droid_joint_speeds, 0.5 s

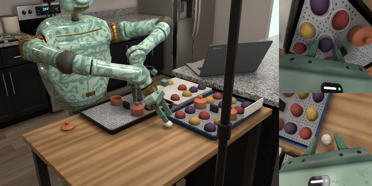R joints 98 1 -105 57 -116 55 -160, 672 53 52, 48 28 -83, 50 -87 0, 56. L joints 112 27 -112 111 120 -84 125, 434 97 52, 0 1 -100, 34 -94 0, 45. Torso joints 299. Base. Camera 1386 -701 596, -70 60 -39, 66 75 -3

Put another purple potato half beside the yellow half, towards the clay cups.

[-0.11, 0.05, 0.02, 0.00, 0.09, -0.13, -0.26, 0.49, -0.09, -0.01, -0.03, -0.01, -0.14, 0.06, 0.01, 0.61, 0.000, 0.000, 0.000, 0.000]
